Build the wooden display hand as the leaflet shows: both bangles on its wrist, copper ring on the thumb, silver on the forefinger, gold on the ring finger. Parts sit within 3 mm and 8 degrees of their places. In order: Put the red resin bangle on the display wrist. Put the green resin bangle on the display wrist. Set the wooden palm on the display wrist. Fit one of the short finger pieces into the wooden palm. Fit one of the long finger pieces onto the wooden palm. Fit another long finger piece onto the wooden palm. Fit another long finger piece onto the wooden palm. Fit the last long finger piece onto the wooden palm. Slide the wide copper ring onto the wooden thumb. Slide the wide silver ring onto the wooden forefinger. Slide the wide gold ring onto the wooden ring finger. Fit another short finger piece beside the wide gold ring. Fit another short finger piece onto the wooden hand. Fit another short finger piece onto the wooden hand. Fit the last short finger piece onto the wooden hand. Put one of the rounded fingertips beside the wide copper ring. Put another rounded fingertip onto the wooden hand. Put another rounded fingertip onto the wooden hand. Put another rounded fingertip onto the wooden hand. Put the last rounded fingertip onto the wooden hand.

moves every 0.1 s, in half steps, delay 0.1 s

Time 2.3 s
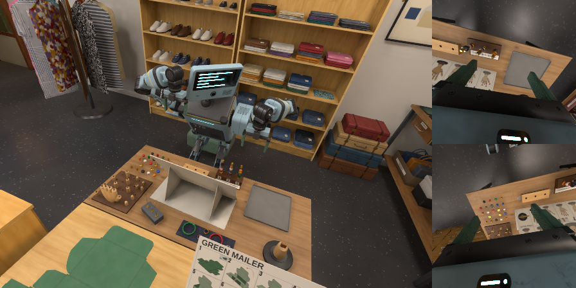C537 R457641511500600500594500466110e404624552 L567662466501600500594500467110e617625521

hold
R491506504500504500500
R478518507500510500500
R460534512500520502500
R439548520500528502500
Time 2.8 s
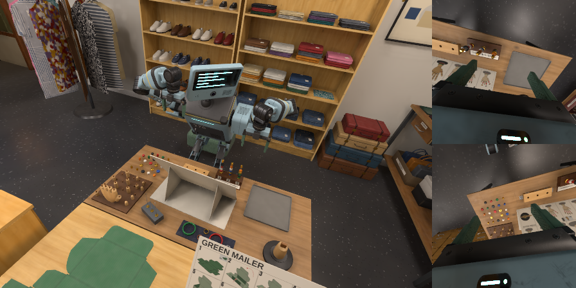C537 R454644512501600500592499461110e402626553 L567662466501600500594500467110e617625521

R428558523500532500500
R424562524502534500500e431536550
R424562524502536500500e437534554
R424562524500536500500e439542554
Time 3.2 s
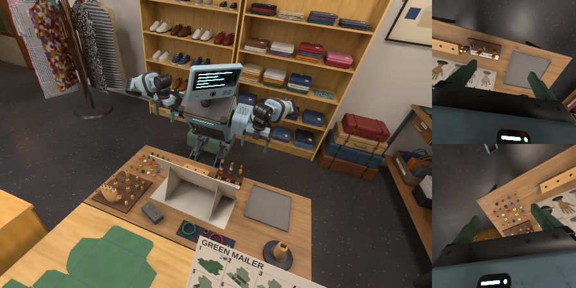C537 R439657517500600500580500440110e388633561 L567662466501600500594500467110e617625521

R426562524500534500500e445544554
R426562524500534500500e450544557
R426560524500534500500e454546558
R426560524502534500500e460544558
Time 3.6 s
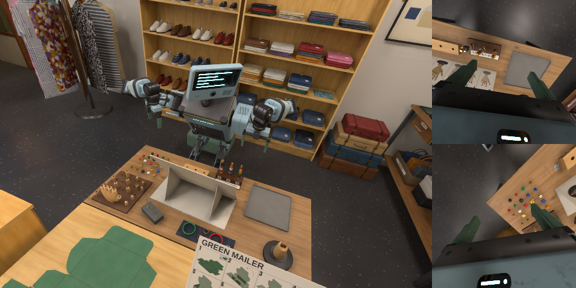C537 R422671522500600499561499421110e375642574 L567662466501600500594500467110e617625521

R424560524502536500500
R424562524500536500500
R424564524500534500500
R424564524500534502500
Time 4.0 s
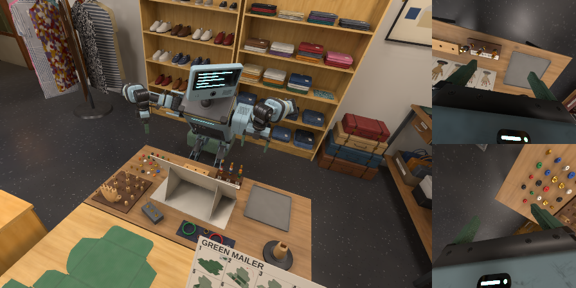C537 R406684527501600500538500408110e367652587 L567662466501600500594500467110e617625521

R426562524500536502500
R428560523500534500500
R439550520500528500500
R455536513501520502500
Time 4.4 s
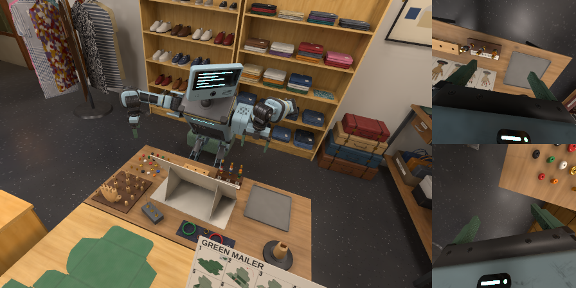C537 R390698532501600500513500401110e363663600 L567662466501600500594500467110e617625521

R475520508500512502500
R491508504500504500500
hold
R500500498
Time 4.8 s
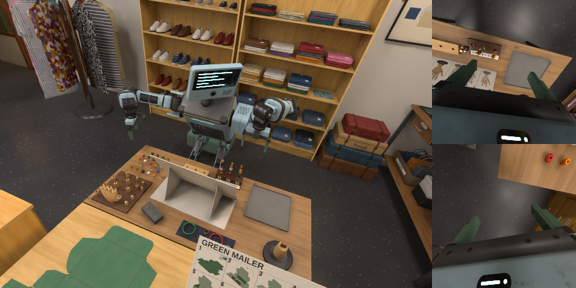C537 R385702534500600500506500400110e363666605 L567662466501600500594500467110e617625521

hold
hold
R500498500 L500498500
R500492500e500494500 L500492500e500492502
R502480500e500492498 L500480502e499478506
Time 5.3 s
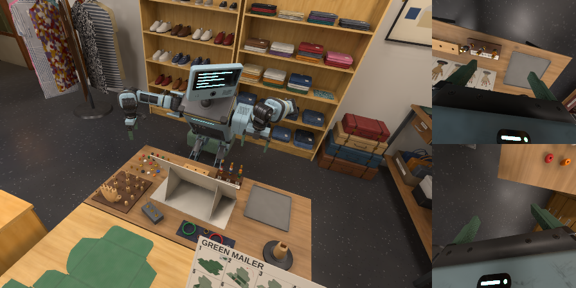C537 R385701534500600500506500400110e363666604 L567662466501600500594500467110e617625521

R502468500e501488496 L501468502e498464508
R500460502e501480496 L500460502e496454509
R500452500498500500500e501474494 L500452500e494450509
R500450500e501474494 L500448500e494452507
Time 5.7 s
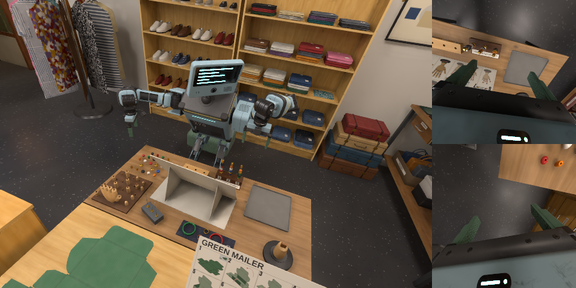C537 R385695534500600500506500400110e363663604 L567655466501600500594500467110e616618522

R500452500e502472492 L500452500498500500500e496454507
R500456500e501470494 L500458500e496456507
R500462498e501470494 L500462500e497458505
R500462500e501470496 L500460500e497460503
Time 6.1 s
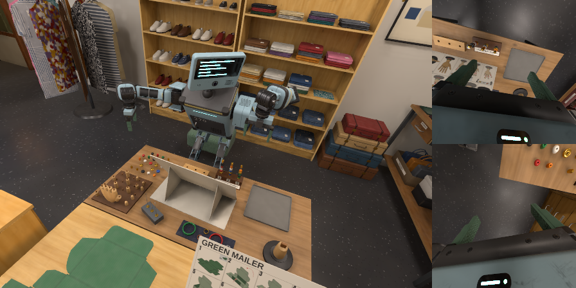C537 R385684534500600499506499400110e363657602 L567644466501600499594499467110e615608524

R500458500e501470496 L500458500e497458503
R500458500e503468495 L500458500e497456503
R500456500e503466495 L500456500e497454505
R500456500e503468495 L500456500e497456505
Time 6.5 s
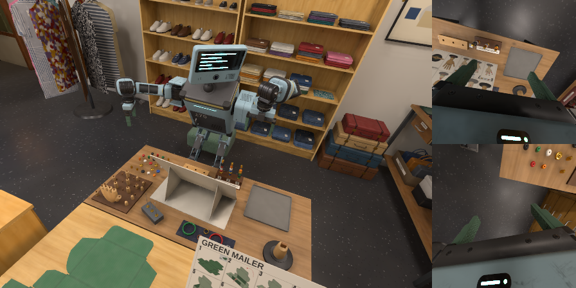C537 R385675534500600499506499400110e364650602 L567635466501600499594499467110e614598525

R500460500e503468497 L500460500e497458503
R500460500e503468497 L500460500e497458503
R500458500e503470495 L500460500e497456503
R500458500e504470493 L500456500e495454503
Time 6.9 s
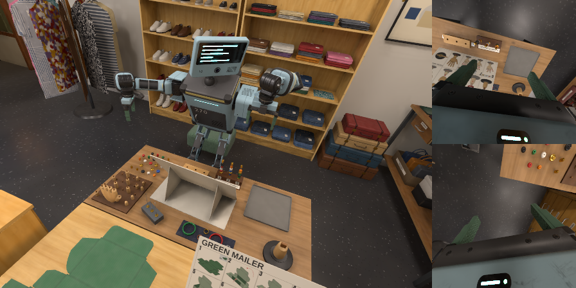C537 R385666534500600499506499400110e364643601 L567626466501600500594499467110e613589525

R500462498e503470495 L499460498e495456503
R498472500e504474499 L499472498e498460501
R500484500502500500500e504480501 L499486498502500500500e500470500
R500496500 L499496498
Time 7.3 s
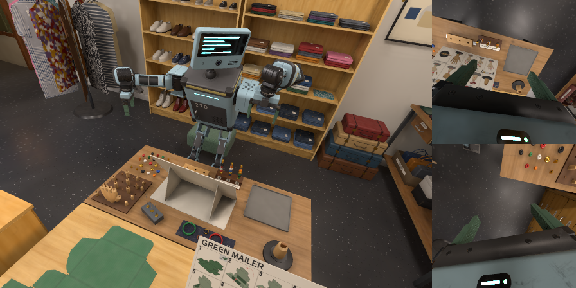C537 R385658534500600499506499400110e365637600 L567618466501600500594499467110e613579526

hold
R500500500
hold
hold
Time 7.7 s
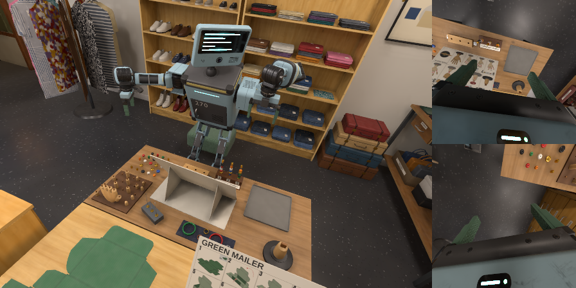C537 R385658534500600500506500400110e365636600 L567618465501600501594500467110e612578526

hold
L502500500
L508500502
L514498502500498500500
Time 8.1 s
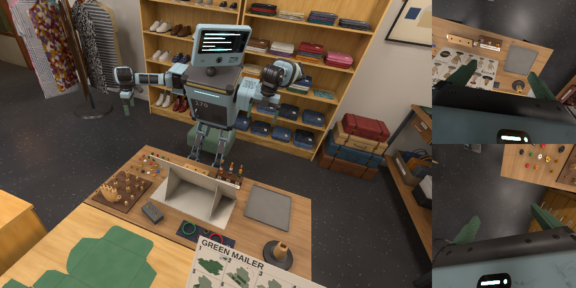C537 R385657534500600500506500400110e365636600 L567618466501600500594499467110e613578526

L520496503498498500500
L526498503499498498500e513498516
L532500504499498498500e513496520
L536498505497498497500e517500521
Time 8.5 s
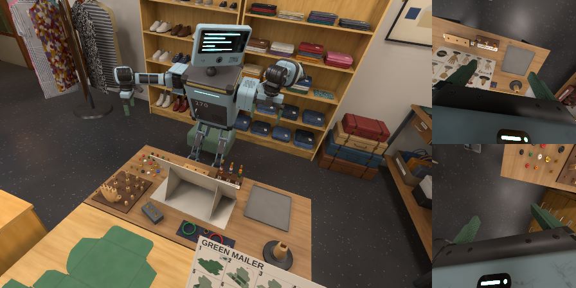C537 R385657534500600500506500400110e365636600 L572617466502600500595498469110e615578528

L541500509497496497500e521504524
L547500510498496500500e524506527
L553502511498496500500e526508527
L554506514e527510530
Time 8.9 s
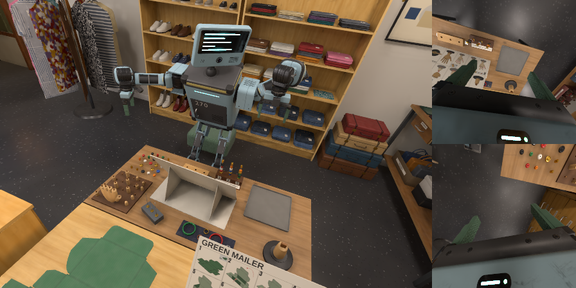C537 R385657534500600500506500400110e365636600 L581618468502600498596497471110e619579533

L558510515499496498500e529512530
L560512517e531514533
L559514519500498500500e533518533
L559520521e533524533
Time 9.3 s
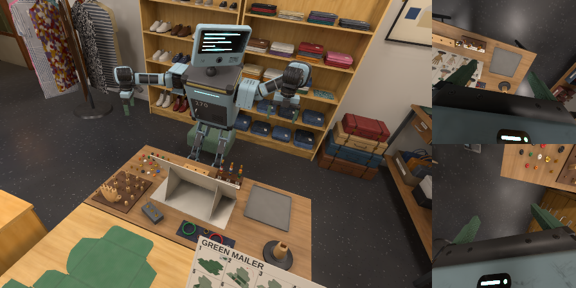C537 R385657534500600500506500400110e365636600 L594620472503600497596496473110e626582540

L558524523501498502500e535526534
L556530525501500502500e533530531
L551534526501502502500e533534531
L545542526503504503500e532538527
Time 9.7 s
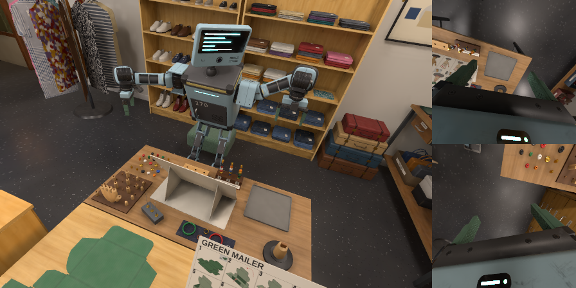C537 R385657534500600500506500400110e365636600 L606626477501600497596498473110e634588547

L539542525505506503500e529540524
L533548523505508503500e528544520
L528552522505510505500e527548517
L520552520505512505500e525548515
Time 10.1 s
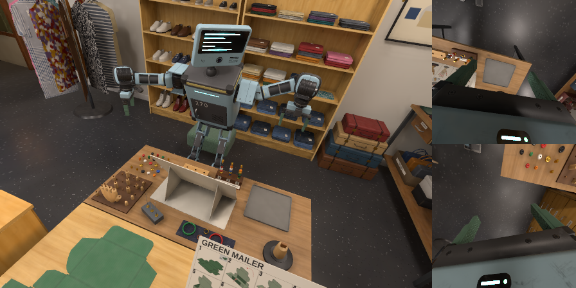C537 R385657534500600500506500400110e365636600 L614636482498600500595502468110e641597552

L510556517505514505500e523552508
L502558515505518505500e520552503
L493562511505522505500e517558496
L484562506502530507500e513558489
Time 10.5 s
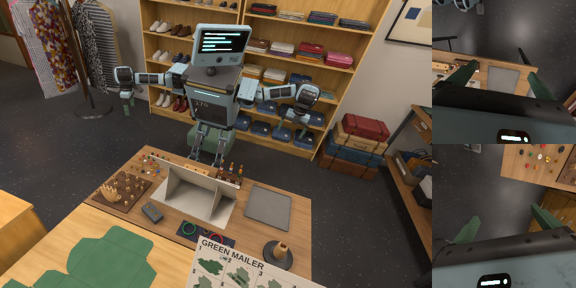C537 R385657534500600500506500400110e365636600 L616648486493600505590508457110e646608555

L474556497500540508500e509554482
L463548492499546512500e505550474
L455542490497548514500e501546471
L451538490495550511500e498546467
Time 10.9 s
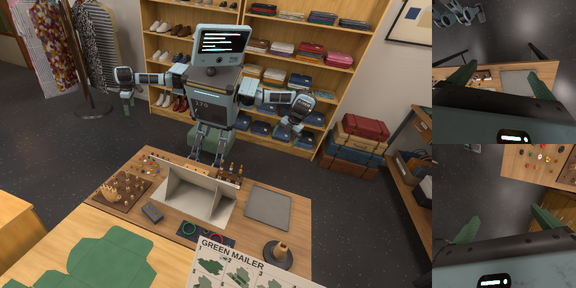C537 R385657534500600500506500400110e365636600 L609660486487599508572515432110e648620551

L449532489496550509500e495538464
L445528488494550509500e493530463
L445524488492550508500e492526461
L445516488492550506500e489518462
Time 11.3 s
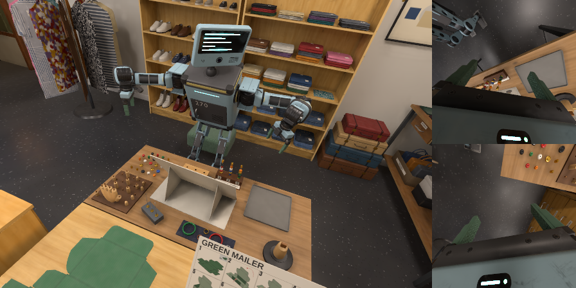C537 R385657534500600500506500400110e365636600 L598667483483598509540515410110e647629543

L447512490493550504500e485512461
L451510491491548502500
L453506490489546501500
L454504492490546499500e485500463
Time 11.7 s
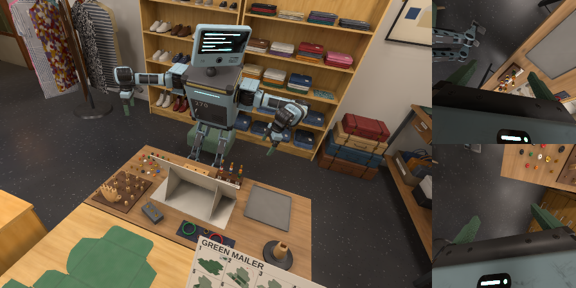C537 R385657534500600500506500400110e365636600 L587670481484598509503510401110e644632535

L458502493492544498500
Re498498501 L464500495490540498500e485488471
Re498502500 L468498496491538496500e486482476
L468494496491540496500e484480473
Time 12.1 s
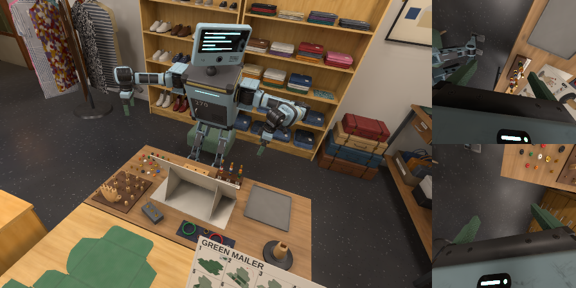C537 R385657533500600500506500400110e365635600 L579671479488599508474504404110e640632528

Re500496500 L470492496491540494500e482478473
Re500504498 L476494496491534494500e484480481
L483496496493528494500e489486487
L486494498495524495500e489486487
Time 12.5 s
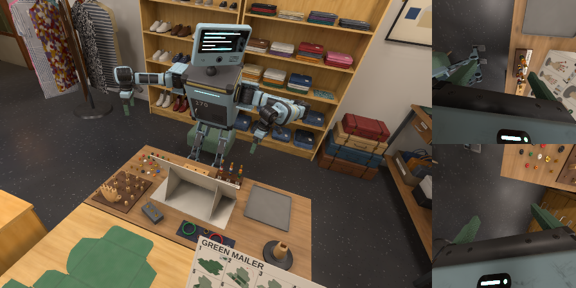C537 R385657534500600500506500400110e365635600 L573669478494600504448500414110e637627523

L488494499495522495500e490486489
L490496498495520495500e492484492
L492496498497516497500e492490492
L494496499497512497500e497490497
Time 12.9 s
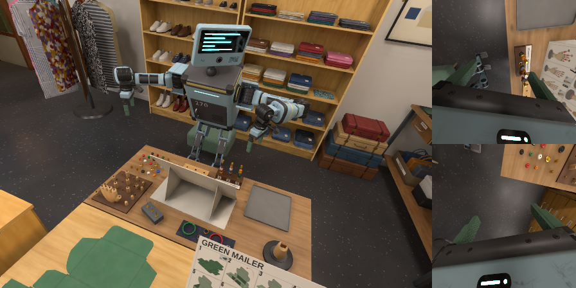C537 R385657534500600500506500400110e365636600 L570668478498600502435500424110e635624520

L496498499497510497500
L496498499499508498500
hold
L500500500
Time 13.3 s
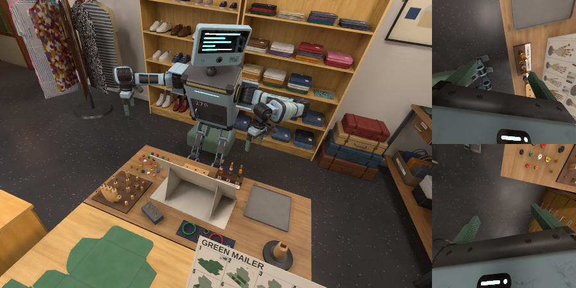C537 R385657534500600500506500400110e365636600 L569668478500600500430500429110e634623519

hold
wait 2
B502503499
B505507498
B509510496
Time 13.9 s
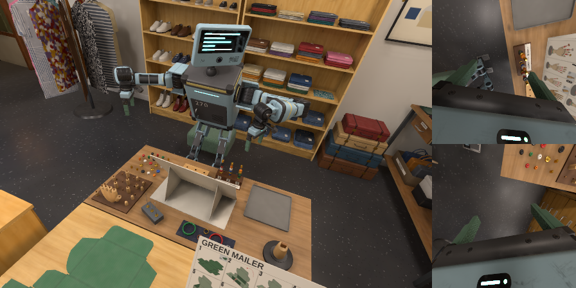C537 R385657533500600500506500400110e366636600 L569667477500600500430500429110e634623518

B512514495
B515518494
L500500498 B518521493
B520523491
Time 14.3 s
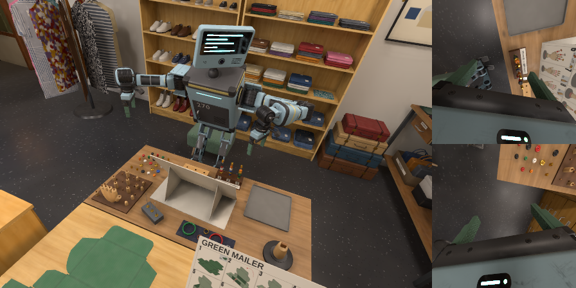C537 R389657528500600500504500400110e370636595 L572668469500600500429500430110e637623510

B522526490
B525529490
B527532489
B528534488
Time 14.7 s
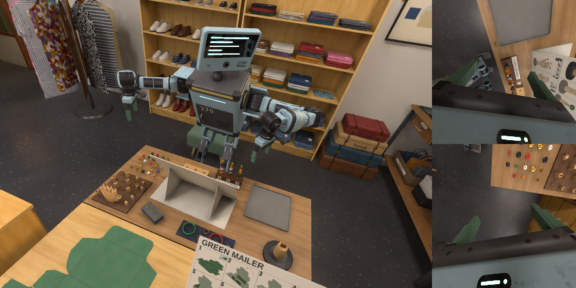C537 R394657518500600500501500400110e377636586 L576667454500600500427500432110e641623494

B530535487
B531536487
B532537487
B533538486
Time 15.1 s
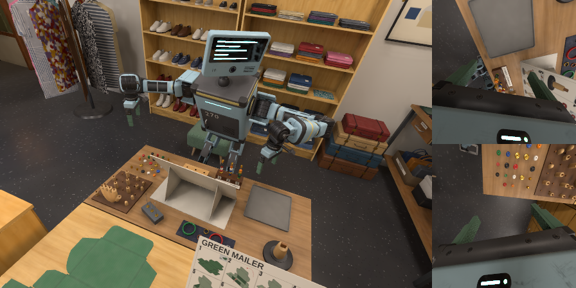C537 R401657505500600500498500400110e386636574 L580668433500600500424500435110e647623472

B533539486
B532538486
B532537487
B531537487
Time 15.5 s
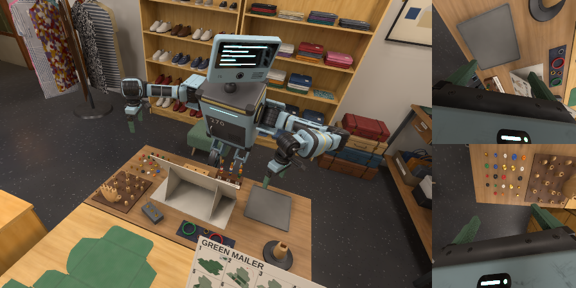C537 R408657490500600500493500400110e396636561 L584668411500600500422500438110e652623447

B530536487
B529534488
B527532489
B525529489
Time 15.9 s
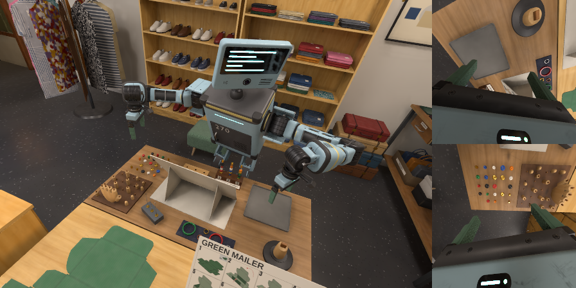C537 R414657477500600500490500401110e404636547 L586668391500600500419500441110e656623424

B523527490
B521524491
B518521493
B515518494
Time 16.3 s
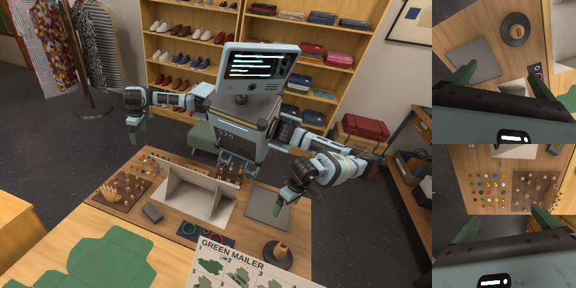C537 R418657467500600500487500401110e411636537 L588668376500600500418500443110e659623406

B512515495
B509511496
B506507497
hold
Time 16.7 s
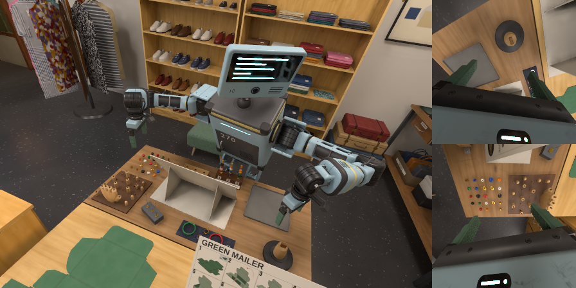C537 R420657462500600500485500401110e414636531 L588668369500600500417500444110e660623396

hold
hold
hold
hold
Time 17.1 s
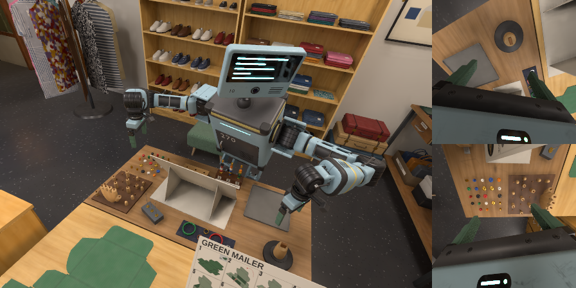C537 R420657462500600500485500401110e414636531 L588667369500600500417500445110e660623395

L482510499500502500461
L460520502500504500500
L434532502500506500500
L415540503500506500500
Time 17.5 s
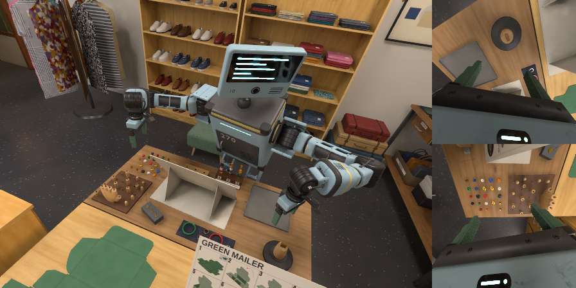C537 R420657462500600500485500401110e414636531 L582670369500600500416500446085e657622393

L404548504500508500500
L402550504500510500500e411488454
L402548502500510502500e409490460
L402548502500508502500
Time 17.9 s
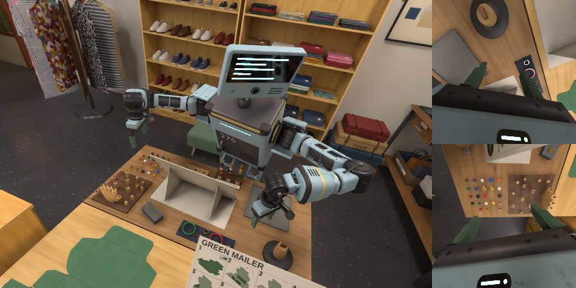C537 R420657462500600500485500401110e414636531 L562681369501600500412501452071e640619383

L402550504500508502500
L404554504500508500500
L406556503500508500500
L409560501500510502500e406524488
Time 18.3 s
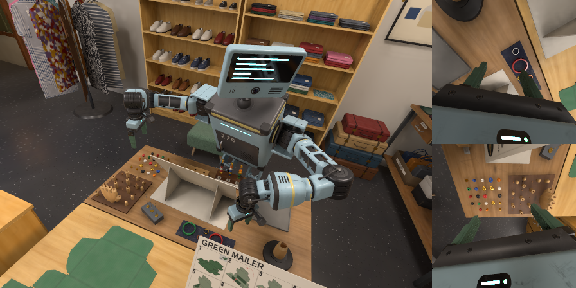C537 R420657462500600500485500401110e414636531 L541692370501600501410501457071e618621376

L417568501500510502500e413528494
L430572501498508501500
L454566501
L480552499500504502500
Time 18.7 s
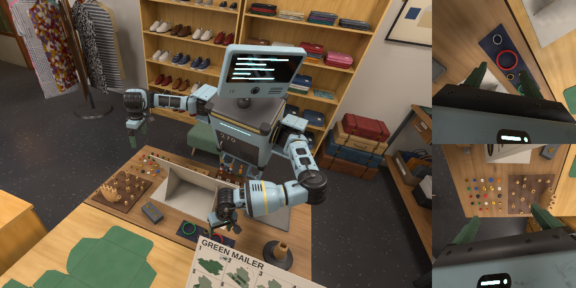C537 R420657462500600500485500401110e414636531 L524707370500600500407500464071e599628374

L496530499
hold
hold
hold
